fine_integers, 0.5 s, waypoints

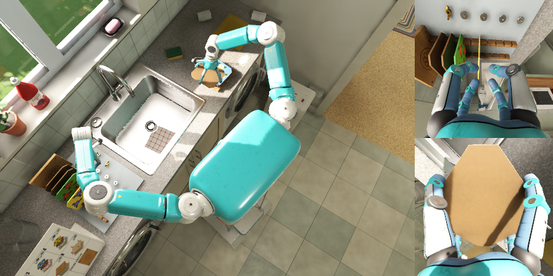R 504 -309 140, 2 19 -98, 15 -97 -18, 126, tips 0 -81 119, 81 0 118, 0 80 119, -80 0 119. L 515 459 224, -13 43 -89, -52 -80 -31, 28, tips 0 20 123, 21 0 123, 0 -21 123, -21 0 123. Base. Camera -115 295 1438, 26 -24 -93, -72 -69 -3
50445,-30902,13973,-29485,-2227,-508,12610,0,-8052,11867,8104,0,11833,0,8011,11869,-7996,0,11880,51466,45873,22448,-26325,6946,3460,2800,0,2042,12267,2120,0,12339,0,-2099,12327,-2085,0,12327,0,0,0

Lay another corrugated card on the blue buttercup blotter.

53224,-39961,10172,-31400,-1272,-76,12610,0,-7217,12247,6748,0,12408,0,6818,12366,-6961,0,12335,51539,50020,18473,-25484,7752,3229,2778,0,2101,12287,2133,0,12352,0,-2146,12344,-2074,0,12330,1,0,1
